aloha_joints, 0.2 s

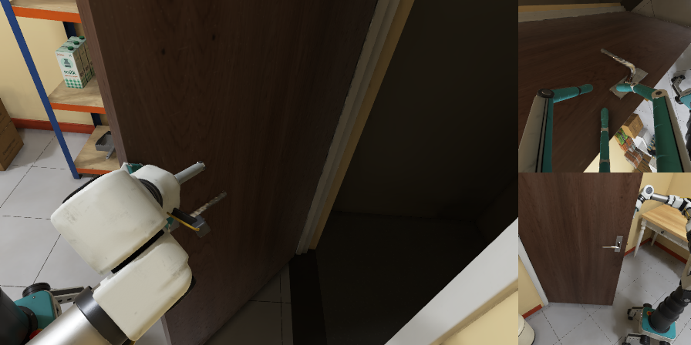R joints 121 90 -109 106 -52 61 8, 520 -283 1126, 42 65 -63, -88 14 -45, 55, tips 0 -34 200, 29 17 200, -30 17 199. Torso joints 324. Base. Camera 392 -700 1570, 44 57 -69, 84 -53 10
[2.113, 1.564, -1.895, 1.856, -0.915, 1.057, 0.134, 0.32, 0.000, -0.034, 0.200, 0.029, 0.017, 0.200, -0.030, 0.017, 0.199, 0.324, 0.000, 0.000, 0.000]

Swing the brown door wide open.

[2.100, 1.524, -1.859, 2.022, -1.009, 0.969, 0.341, 0.31, 0.000, -0.034, 0.200, 0.029, 0.017, 0.200, -0.029, 0.017, 0.199, 0.324, 0.000, 0.000, 0.000]
